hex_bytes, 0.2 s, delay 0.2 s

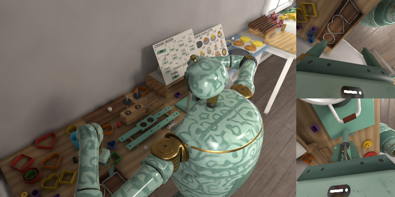R 277 927 1177, 0 100 0, 58 0 -82, 25. L -202 825 528, 0 100 -1, 95 0 -30, 110. Base. Camera 1943, 0 65 76, 100 0 0

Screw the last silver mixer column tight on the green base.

7FC7FD7FE7FE7FD9A1FF8800800800800800800000800800800
